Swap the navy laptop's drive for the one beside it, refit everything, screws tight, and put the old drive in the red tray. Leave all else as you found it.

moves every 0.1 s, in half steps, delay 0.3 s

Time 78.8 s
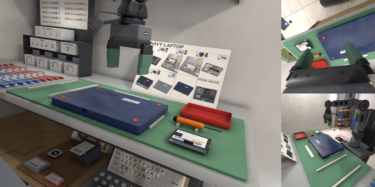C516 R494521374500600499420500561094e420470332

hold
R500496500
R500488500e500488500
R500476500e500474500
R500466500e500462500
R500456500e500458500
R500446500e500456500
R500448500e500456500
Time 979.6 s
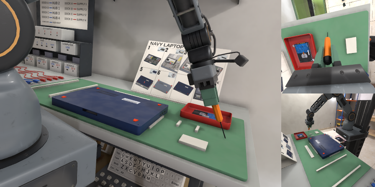C516 R558540381535592481453500412019e489443347

R475518512507500512500
R477518513507500512500
R477520513506500510500
R479522512506500510500
R481522511507500512500
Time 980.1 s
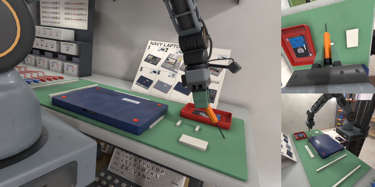C516 R552544384526596487453500412019e489444348

R482524508507500512500
R482524508505500513500
R483526510505500513500
R484526509507500512500
R486526508507500512500
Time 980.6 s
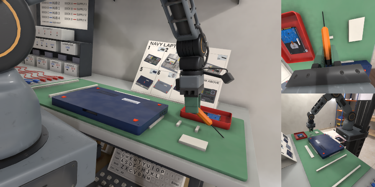C516 R547550387516598491453500412019e490446349

R487526505507498512500
R488526507507500512500
R490524506506500510500
R493518504505500509500
R496514500504500507500
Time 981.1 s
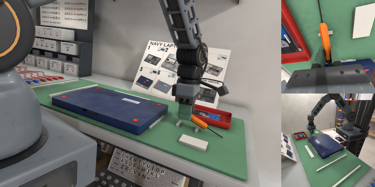C516 R543557389505600497453500412019e493449351

R497512499503500505500
hold
hold
hold
R500500500500500500516
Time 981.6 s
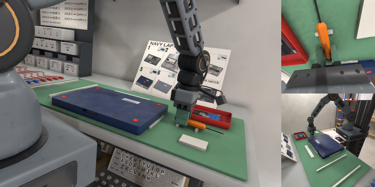C516 R542561389500600500453500411019e495451351

hold
hold
hold
hold
hold
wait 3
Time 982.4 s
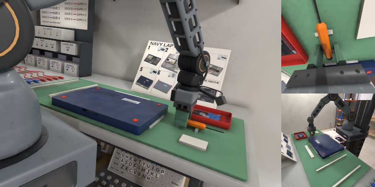C516 R542561389500600500453500412035e495451351

hold
R500482500
R500464500
R500444500
R500436500
R500436500
R500448500
R500470500
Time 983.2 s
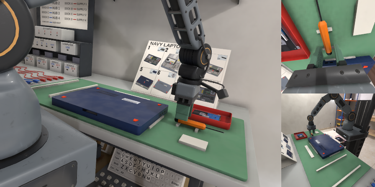C516 R542552389500600500453500412035e492446348

hold
hold
hold
R500500500 B497500500
B487500500
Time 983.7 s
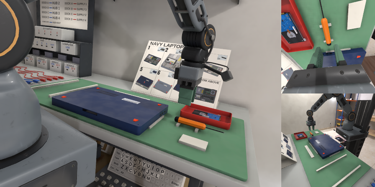C516 R542543389500600500453500412035e489443346

B472500500
B458500500
B448500500
B442500500
B439500499
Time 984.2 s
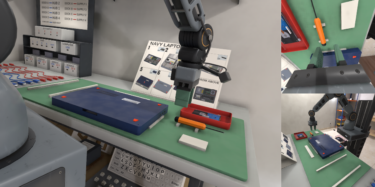C516 R536544381500600500453500411035e483443338

B440500499
B445500500
B455500500
B467500500
B482500500
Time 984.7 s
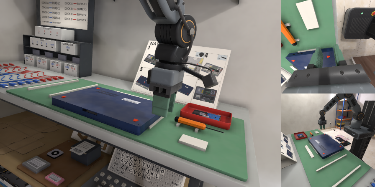C516 R517543357500600500453500412035e464443314

hold
hold
hold
hold
R482498517515500485482
